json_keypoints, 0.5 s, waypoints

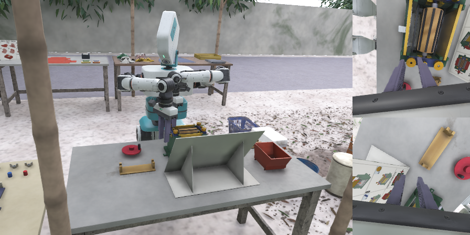R 599 -140 197, 0 0 -100, -91 -42 0, 32. L 394 -49 180, 0 0 -100, 95 32 0, 32. Base. Camera 1664 -391 748, -89 26 -37, 26 97 5
{"right": {"points": [599.1, -139.4, 316.7, 622.8, -129.1, 196.7, 576.0, -150.7, 196.7]}, "left": {"points": [393.8, -48.5, 300.3, 419.1, -40.4, 180.4, 369.5, -56.9, 180.2]}, "base": [0.0, 0.0, 0.000]}

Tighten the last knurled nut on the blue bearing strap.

{"right": {"points": [599.1, -139.1, 316.8, 622.5, -128.9, 196.8, 576.2, -150.3, 196.8]}, "left": {"points": [394.2, -48.9, 300.5, 396.3, -22.5, 180.6, 392.5, -74.6, 180.4]}}
